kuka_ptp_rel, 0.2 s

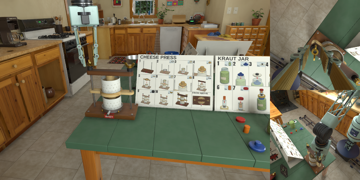R joints -5 44 80 0 56 156, 925 75 280, 0 0 -100, 49 -87 0, 37. Torso joints 144. Base. Camera 132 -280 491, 90 15 -40, 15 -99 -2

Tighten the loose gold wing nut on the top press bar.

PTP_REL {A1 0.00, A2 -0.34, A3 -0.23, A4 0.00, A5 0.56, A6 0.00}
